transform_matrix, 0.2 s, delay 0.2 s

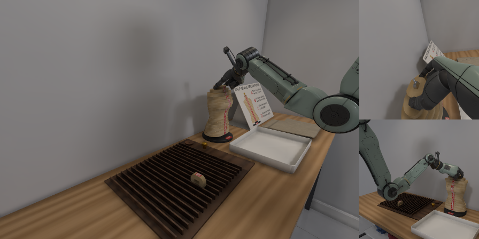R 644 -314 302, 77 -13 -63, -18 -98 -1, 43, tips 20 13 149, 19 98 150, 8 54 76, -13 52 67. Camera 285 552 416, 57 -76 -31, -81 -59 -2
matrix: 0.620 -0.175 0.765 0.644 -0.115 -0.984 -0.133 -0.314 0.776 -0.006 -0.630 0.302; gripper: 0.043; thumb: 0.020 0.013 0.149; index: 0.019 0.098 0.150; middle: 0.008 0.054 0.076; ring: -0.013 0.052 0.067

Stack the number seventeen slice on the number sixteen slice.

matrix: 0.622 -0.176 0.763 0.644 -0.117 -0.984 -0.133 -0.315 0.775 -0.007 -0.632 0.301; gripper: 0.045; thumb: 0.020 0.012 0.149; index: 0.019 0.099 0.150
